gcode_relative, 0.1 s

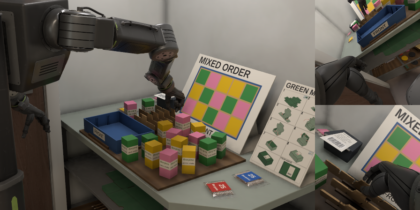R 670 -167 72, 6 13 -99, 90 -43 0, 14, tips 13 26 105, 20 53 105, 5 52 105, -9 34 56, -18 33 50. L 240 156 53, -8 0 -100, -98 21 8, 81, tips 13 10 103, 18 -89 104, 3 -90 105, -11 -90 102, -24 -88 86. Base. Camera -823 -977 678, 81 48 -33, 51 -86 0

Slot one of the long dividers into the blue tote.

T1 G91 G1 X0.0 Y0.0 Z0.0 A0.0 B0.0 C0.0 S3.0
T1 M100 (middle) 0.0 -0.9 0.1
